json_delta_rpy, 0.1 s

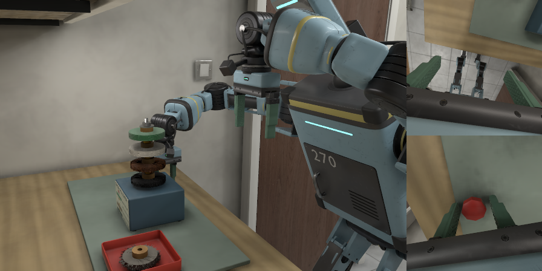R 475 -423 27, 0 0 -100, 99 12 0, 51. L 432 49 325, 0 0 -100, 0 -100 0, 110. Base. Camera 876 700 507, -43 -87 -25, -90 44 1

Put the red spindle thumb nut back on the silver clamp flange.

{"right": {"position": {"x": 0.1, "y": 0.1, "z": -0.3}, "grip": 0.23}}
